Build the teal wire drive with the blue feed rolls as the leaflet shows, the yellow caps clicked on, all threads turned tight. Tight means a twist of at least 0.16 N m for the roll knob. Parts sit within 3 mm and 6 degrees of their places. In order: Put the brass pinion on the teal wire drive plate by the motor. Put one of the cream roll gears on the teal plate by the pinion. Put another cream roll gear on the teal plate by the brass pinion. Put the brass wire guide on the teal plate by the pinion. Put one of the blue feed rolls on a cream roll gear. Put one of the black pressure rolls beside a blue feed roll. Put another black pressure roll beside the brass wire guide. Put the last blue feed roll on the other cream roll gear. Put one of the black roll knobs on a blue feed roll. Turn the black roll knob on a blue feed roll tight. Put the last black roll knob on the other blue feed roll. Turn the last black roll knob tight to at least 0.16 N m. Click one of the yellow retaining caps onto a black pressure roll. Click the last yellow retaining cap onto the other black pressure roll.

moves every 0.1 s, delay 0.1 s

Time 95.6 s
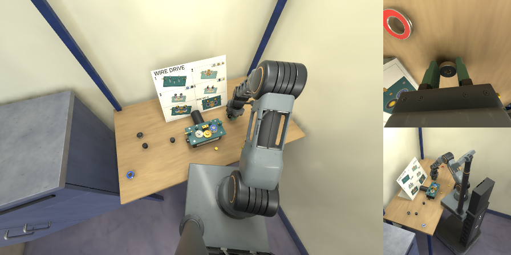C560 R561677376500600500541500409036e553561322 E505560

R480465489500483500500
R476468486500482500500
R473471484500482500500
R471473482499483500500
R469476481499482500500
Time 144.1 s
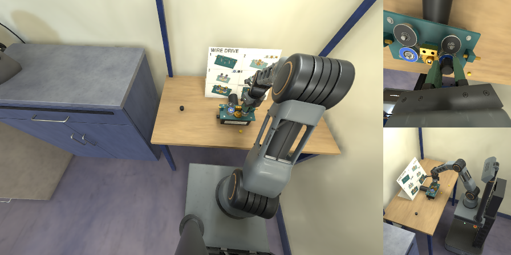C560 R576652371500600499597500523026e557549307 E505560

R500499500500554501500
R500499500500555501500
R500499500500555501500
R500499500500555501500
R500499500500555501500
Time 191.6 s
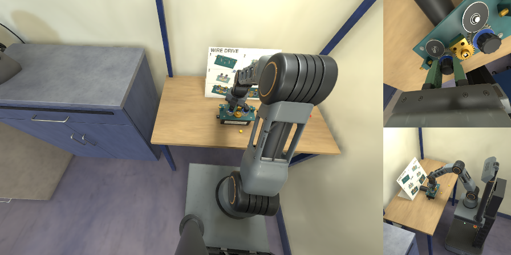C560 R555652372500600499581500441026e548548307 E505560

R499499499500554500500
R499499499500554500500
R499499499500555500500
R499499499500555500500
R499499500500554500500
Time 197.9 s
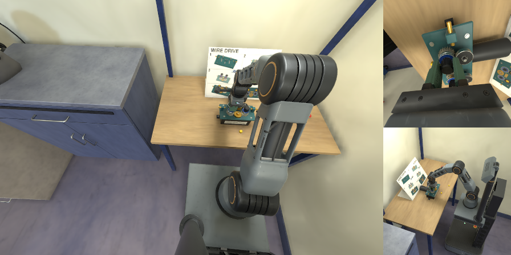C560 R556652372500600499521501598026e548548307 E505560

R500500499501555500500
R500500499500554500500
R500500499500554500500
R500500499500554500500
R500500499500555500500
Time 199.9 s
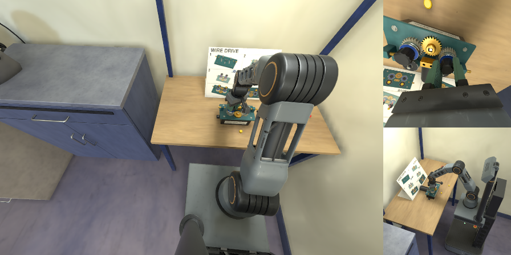C559 R556652372500600500406500467026e548547307 E505560

R499499500500516500500
R499499500500505500500
hold
hold
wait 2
R501500500500477500500
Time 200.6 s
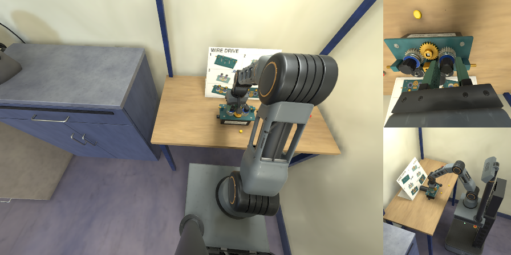C559 R555652372500600500400500490035e548547307 E505560

R501500500500454500500
R500500500500447500500
R499500500500446500500
R500500500500446500500
R500500500500446500500
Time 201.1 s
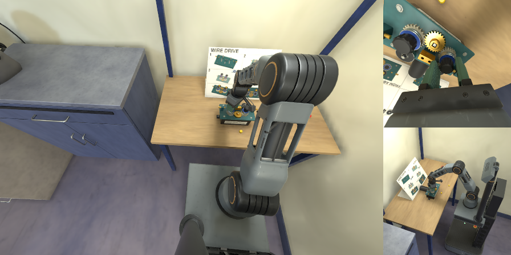C559 R555652372500600500434500425035e548547307 E505560

R500500500500446500500
R500500500499447500500
R500500500499446500500
R500500500500445500500
R500500500500446500500
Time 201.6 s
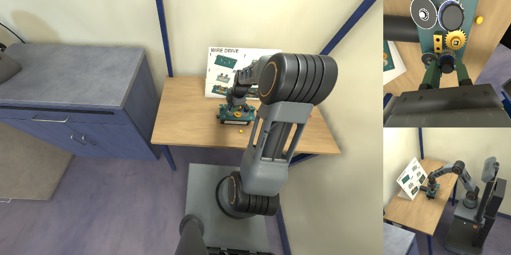C559 R555652372500600499530499405035e548548307 E505560

R500500500500446500500
R500500500500446500500
R500499500500446500500
R500499500500447500500
R500500500499446500500
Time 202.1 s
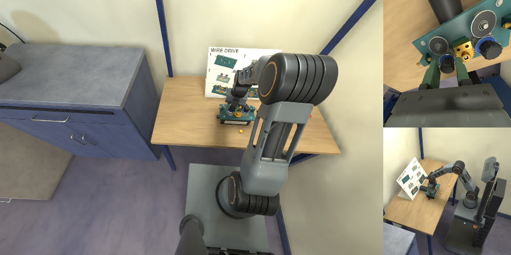C559 R555652372500600499597500477035e548547307 E505560

R500500500499446500500
R500500500500446500500
R501500500500445500500
R501500500500450500486
R500500500500466500500
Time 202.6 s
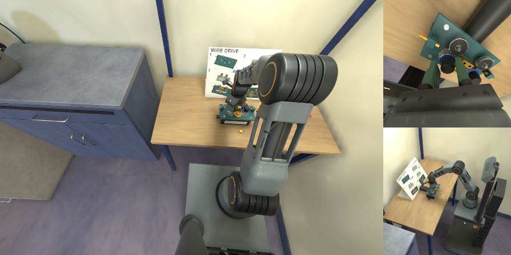C559 R555652372500600499569500572035e548548307 E505560

R500500500500485500500
R500500500500495500500
hold
hold
hold
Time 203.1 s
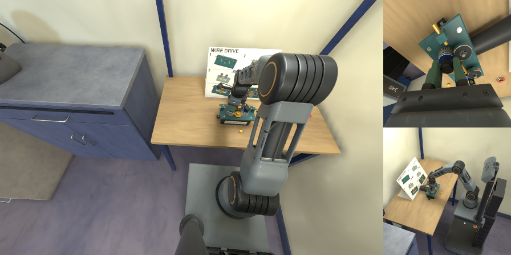C559 R556652372501600499542501591026e548548307 E505560

R500500499500500500494
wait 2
R500500499500521500500
R500500499500541500500
R500500499500548500500
R500500499500548500500
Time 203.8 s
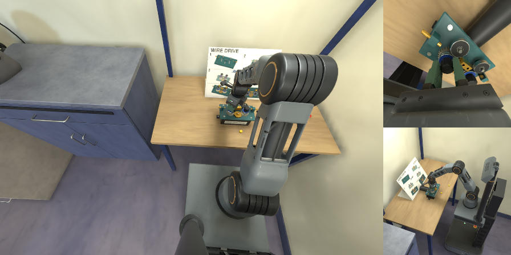C560 R556652372500600499574500568026e548548307 E505560

R500500499500549500500
R500500499500549500500
R499500499500549500500
R499500499500549500500
R499500499500549500500
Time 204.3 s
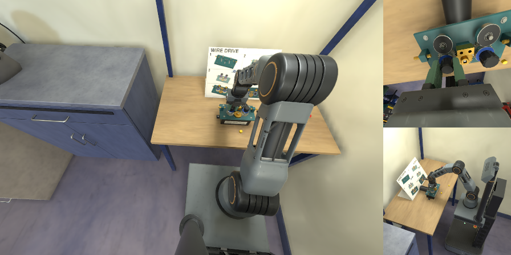C560 R555652372500600499598500482026e548548307 E505560

R499500499500549500500
R499500499500549500500
R499500499500549500500
R499500499500548500500
R499500499500549500500
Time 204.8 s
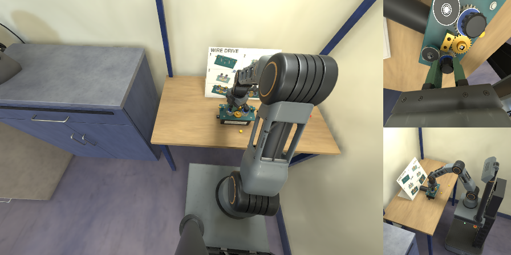C560 R555652372500600499546499411026e548548307 E505560

R499500499500550499500
R499500499500547499500
R499500500500538500500
R499499500500528500500
R499499500500524500500
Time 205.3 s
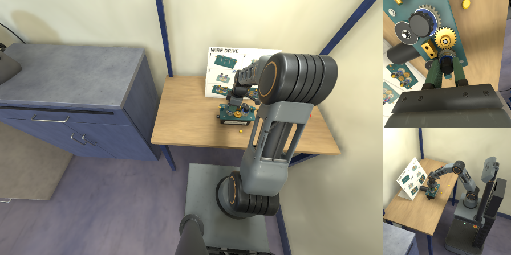C559 R556652372500600499467499406026e548548307 E505560

R499499500500524500500
R499499500500524500500
R499499500500522500500
R499499500500514500500
hold
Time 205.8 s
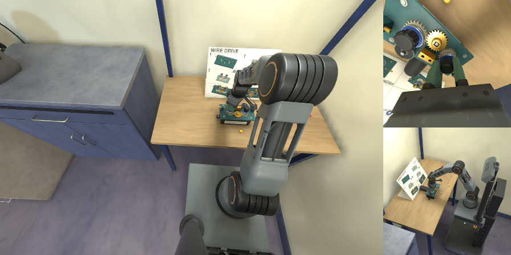C560 R556652372500600499433499426026e548548307 E505560

hold
R499499500501502500512
hold
R499499500500501500500
hold
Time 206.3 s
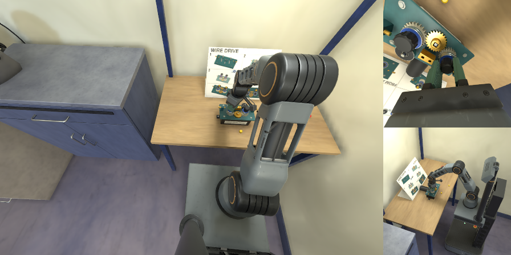C560 R556652372500600500431500428026e548547307 E505560

hold
hold
hold
hold
R500492500500498500500
R501485499500495499495
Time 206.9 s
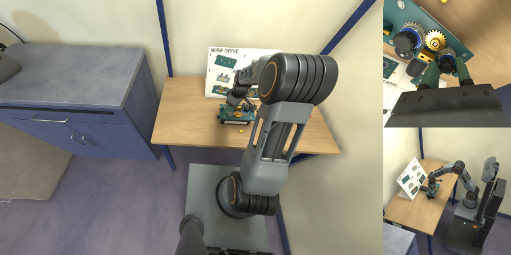C560 R555651372500600499431499428038e548547307 E505560

R501486499500490499500
R501491499499484499500
R501494499499482499500
R502495498499481498500
R503495497499481498500
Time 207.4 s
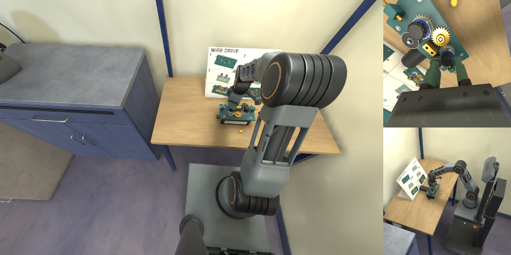C559 R556645372502600499451500413033e548545304 E505560

R503496497499481498500
R503497496500482498500
R504498495500482499500
R505499495499481499500
R505499495499481498500
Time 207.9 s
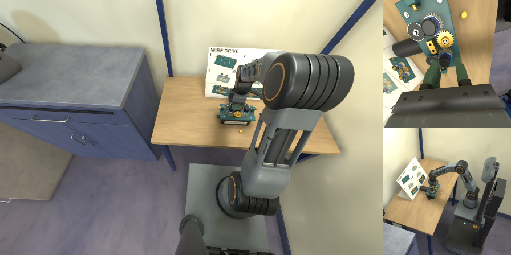C559 R558644370505600499485500401033e548544301 E505560

R505500493500482498500
R506501492500482498500
R507502492500482498500
R507503492500482499500
R507504491501481499500
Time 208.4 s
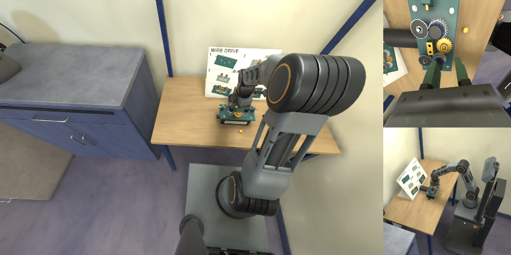C560 R561644366509600502521500402033e548542298 E505560

R508505491501481498500
R507505491500482498500
R507505492500482499500
R507506492501481499500
R507507492501482498500
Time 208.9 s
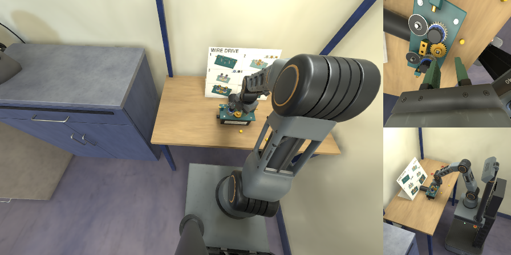C559 R565647361509599506554500416033e549541295 E505560

R506507492501482498500
R506508492501481499500
R506508492501481499500
R506508493501482499500
R506508494502482499500
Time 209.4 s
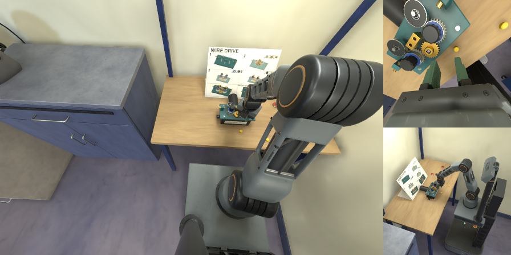C559 R568651356509599512580500441033e550540293 E505560

R505509493502481499500
R505509494501482499500
R504510494501482499500
R504511495501481499500
R504510495501481500500
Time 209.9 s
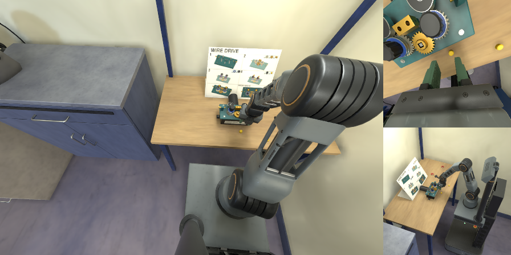C560 R571656353505598517596500472033e553541293 E505560

R503510496502481500500
R502511496502481500500
R501510497502481500500
R501509498502481500500
R501509499501482499500
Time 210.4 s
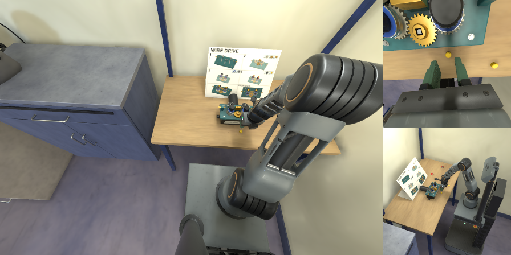C559 R572662351498598521600501508033e556542296 E505560

R500511499501483500500
R500515500501489500500
R500517500
R500511500
R500504500
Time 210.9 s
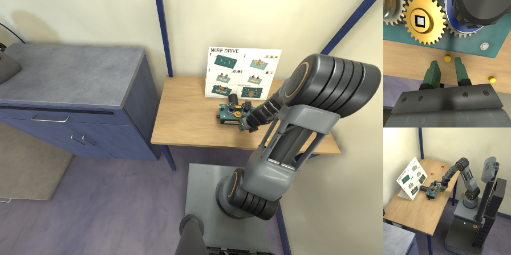C560 R572670351494598521596500528033e559546301 E505560

hold
hold
R500510500
R500520500
R500522500
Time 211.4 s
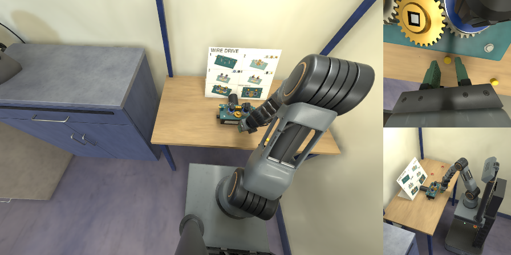C559 R573673351494597521596500528033e561547304 E505560

R500519500
R500511500
hold
hold
R500500500500500500476
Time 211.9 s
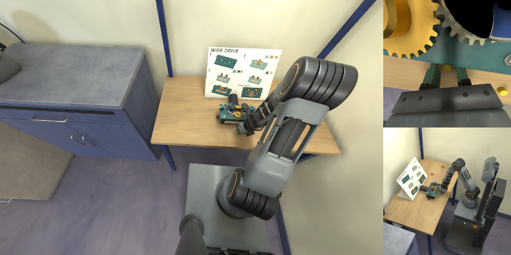C559 R573680351494598521596500528033e563552310 E505560

hold
hold
hold
hold
hold
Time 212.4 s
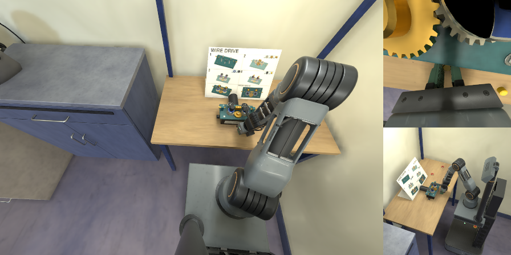C559 R573680351494598521596500528017e563552310 E505560

hold
hold
R500491500
R500480500
R499468500500502500500
R498459502500504500500
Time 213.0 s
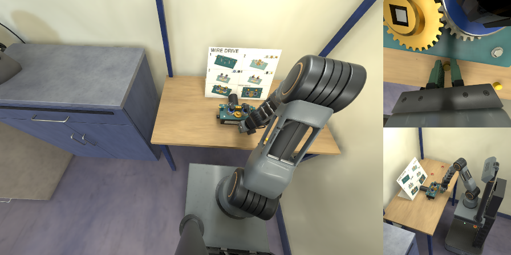C559 R573674351494597522596500527017e562549306 E505560

R495456508500505500500
R492458515499507501500
R488462524499508501500
R484466530500508500500
R481472535500508500500
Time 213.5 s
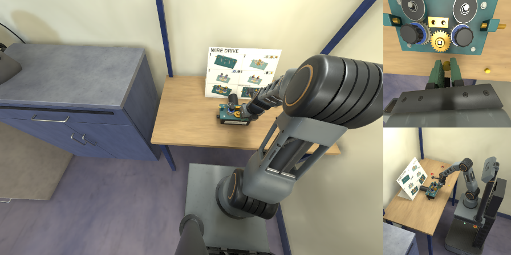C559 R568651359496598522599500516017e553540293 E505560

R480478537500508500500
R481488537501508501500
R482496535501508501500
R486506527500508500500
R491514517500507500500
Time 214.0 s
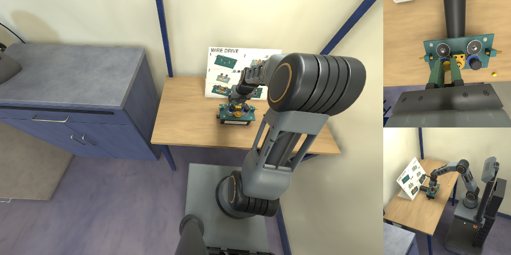C560 R558643378500598522600500500017e549543299 E505560

R496517508501505500500
R499517502
R500510500
R500503500
hold
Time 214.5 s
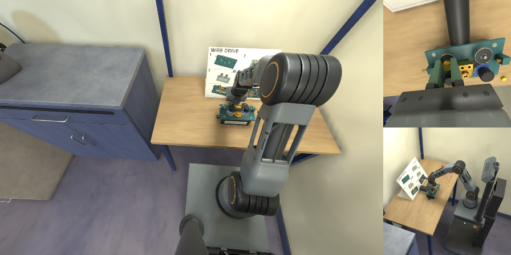C559 R556651382501597522600500494017e548547306 E505560

hold
R500501500
R501503500499500500500
R501504500
R500505501
R500504500
R500504500
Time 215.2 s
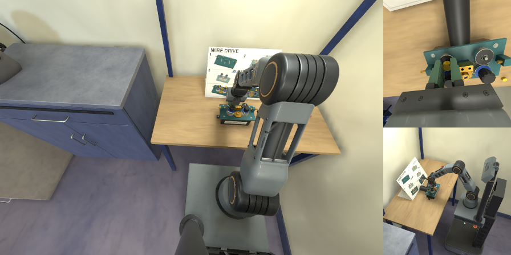C559 R556652382501598521600500494017e549548307 E505560

R500504500
R500504500
R500504500
R500506500
R500507500
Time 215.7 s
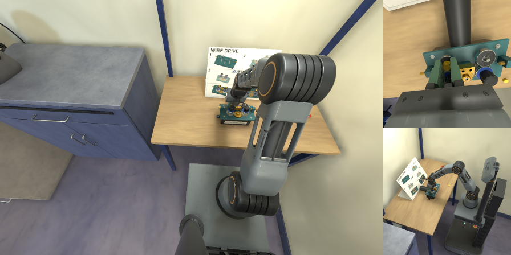C559 R556654382502598522600500494017e549548308 E505560

hold
hold
R500502500
R500499499
hold
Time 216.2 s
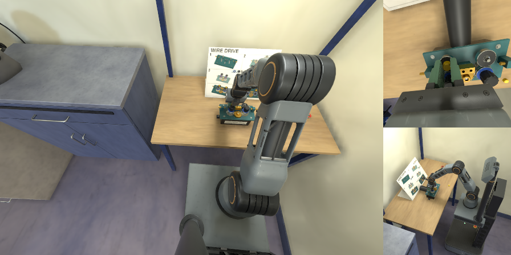C559 R556654382502598522600500494017e549548308 E505560

hold
R500498499499500500510
R500498500499500500506
hold
hold
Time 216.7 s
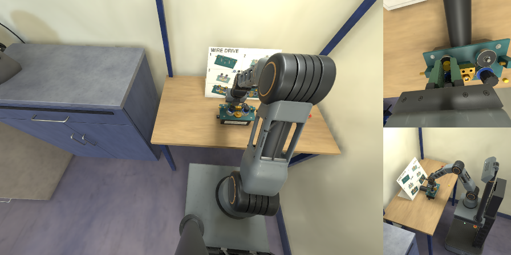C560 R556654382501598521600500494020e549548308 E505560

hold
hold
hold
hold
hold
hold
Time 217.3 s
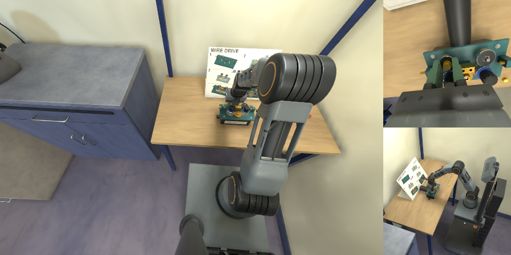C559 R556654382501598521600500494023e549548308 E505560

hold
R501490499
R502479498500500500510
R507474493498500500500
R515477487497500500500
R526484478497500501500
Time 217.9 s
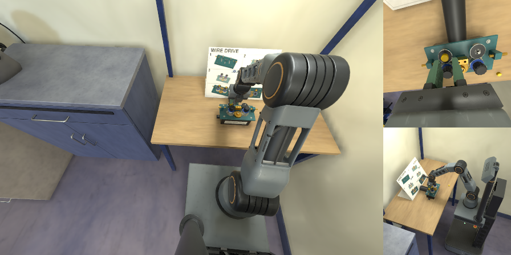C559 R558645380501598519600500495024e549545303 E505560

R535493470496500501500
R539502466496500500500
R540509466496500500500
R539514466496500500500
R539518467496500500500
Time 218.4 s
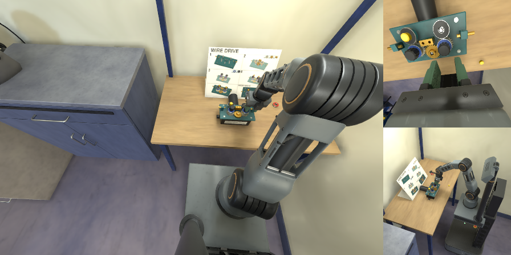C559 R578644363500599513600501495033e554541294 E505560

R538521468496500499500
R538523469496500499500
R536526469497501500500
R535529470497501500500
R530531474496500499500
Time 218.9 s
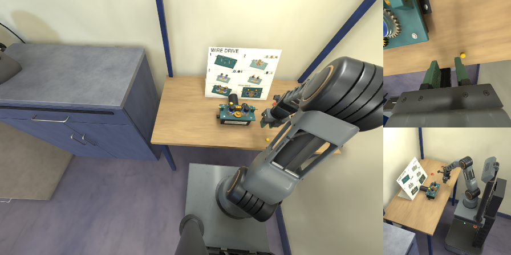C559 R598657345499600507600501494033e564543294 E505560

R525531479496499499500
R516526487496500500500
R508520493496500500500
R503512497
hold
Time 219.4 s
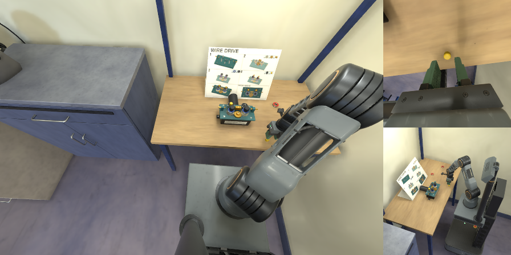C560 R608670337499600500600501495033e575550299 E505560

hold
hold
R499510500
R499520500
R500523501
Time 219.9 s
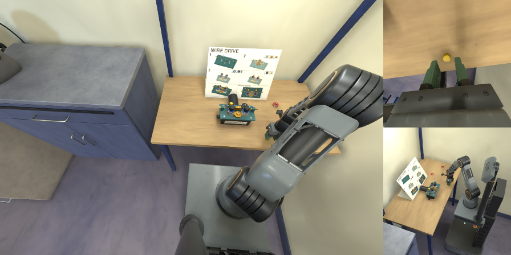C559 R608674337500600500600500495033e576552301 E505560

R500519501
R499511500
hold
hold
R501500500500500500477
hold
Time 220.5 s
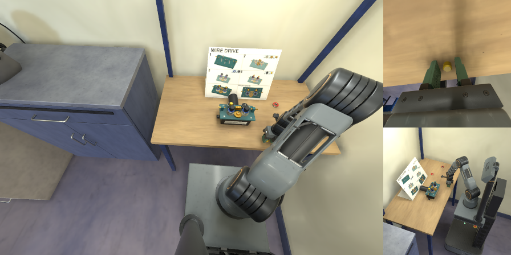C559 R607680337500600500600500494033e580556305 E505560

hold
hold
hold
hold
hold
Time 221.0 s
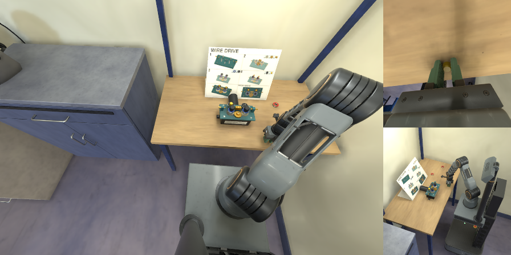C559 R608680337500600500600500494018e580557305 E505560

hold
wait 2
R499489500
R498476501
R494465507
R488460516500499500500
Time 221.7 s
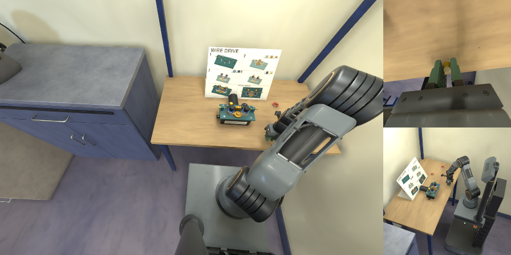C559 R607673338500600500600500494017e577553302 E505560

R481461525500498500500
R477465531500498500500
R474469537500498501500
R472473538500498501500
R471476540
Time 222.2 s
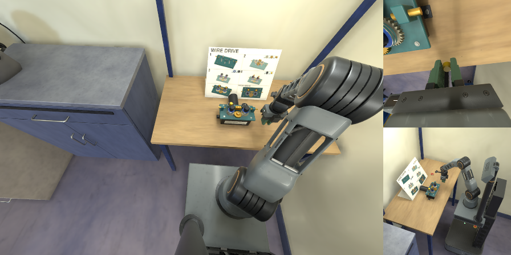C559 R595654354500600500600500498017e565546299 E505560

R470480541500499500500
R470485541500498501500
R471491540501498501500
R477500533501498500500
R484508524500498500500
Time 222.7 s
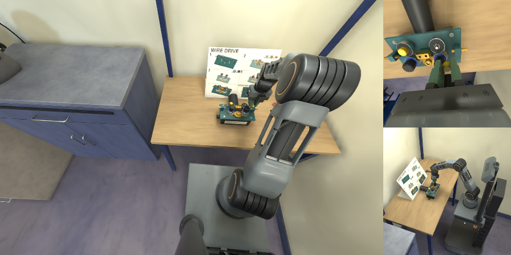C559 R579645376500600500600500501017e558548306 E505560

R491515513
R497517504
R500511500
hold
hold
